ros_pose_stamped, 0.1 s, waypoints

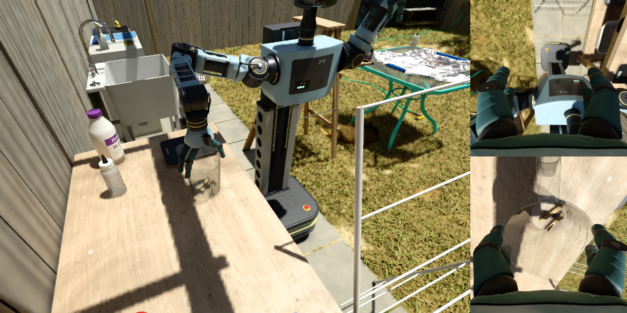R 325 -544 1004, 1 0 -100, -35 94 0, 112, tips 18 -71 128, 19 70 128, -19 70 128, -19 -70 128. L 279 100 1346, 0 0 -100, 0 -100 0, 112, tips 19 66 131, 19 -66 131, -19 -66 131, -19 66 131. Camera 935 -671 1513, -73 29 -62, 38 92 -3
right_pose: {position: {x: 0.3250, y: -0.5441, z: 1.0044}, orientation: {x: -0.177, y: 0.984, z: -0.001, w: 0.003}}
right_gripper: {position: 0.1117}
right_thumb: {thumb_x: 0.0182, thumb_y: -0.0712, thumb_z: 0.1281}
right_index: {index_x: 0.0186, index_y: 0.0703, index_z: 0.1279}
right_middle: {middle_x: -0.0186, middle_y: 0.0696, middle_z: 0.1282}
right_ring: {ring_x: -0.0186, ring_y: -0.0703, ring_z: 0.1282}
left_pose: {position: {x: 0.2789, y: 0.1003, z: 1.3461}, orientation: {x: -1.000, y: 0.000, z: 0.001, w: 0.000}}
left_gripper: {position: 0.1117}
left_thumb: {thumb_x: 0.0186, thumb_y: 0.0661, thumb_z: 0.1310}
left_index: {index_x: 0.0186, index_y: -0.0661, index_z: 0.1310}
left_middle: {middle_x: -0.0186, middle_y: -0.0661, middle_z: 0.1310}
left_ring: {ring_x: -0.0186, ring_y: 0.0661, ring_z: 0.1310}

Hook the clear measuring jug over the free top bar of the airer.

right_pose: {position: {x: 0.3248, y: -0.5431, z: 1.0136}, orientation: {x: -0.182, y: 0.983, z: 0.002, w: 0.000}}
right_gripper: {position: 0.1065}
right_thumb: {thumb_x: 0.0181, thumb_y: -0.0570, thumb_z: 0.1328}
right_index: {index_x: 0.0186, index_y: 0.0492, index_z: 0.1342}
right_middle: {middle_x: -0.0186, middle_y: 0.0498, middle_z: 0.1338}
right_ring: {ring_x: -0.0186, ring_y: -0.0508, ring_z: 0.1338}
left_pose: {position: {x: 0.2792, y: 0.1000, z: 1.3461}, orientation: {x: -1.000, y: 0.000, z: 0.000, w: 0.000}}
